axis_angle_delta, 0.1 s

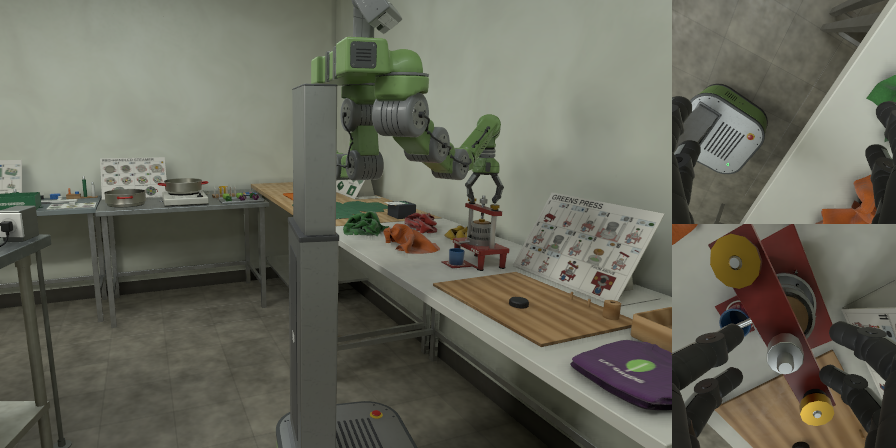R 541 183 242, 1 0 -100, 95 -32 0, 61, tips 18 -36 147, 18 41 146, -18 36 147, -18 -41 146. L 4 618 201, 0 0 -100, 81 59 0, 126, tips 18 74 147, 18 -74 147, -18 -74 147, -18 74 147. Base. Camera -349 -1427 530, 20 96 -22, 98 -21 1

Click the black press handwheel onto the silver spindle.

right position: 0.1 0.0 -0.1; rotation: -0.53 0.79 -0.31 0.2; gripper: 5.7; thumb: 0.0 -0.1 0.0; index: 0.0 -0.4 0.0; middle: 0.0 0.1 0.0; ring: 0.0 0.5 0.0
left position: 0.1 0.1 0.0
base: 0.0 0.0 0.0
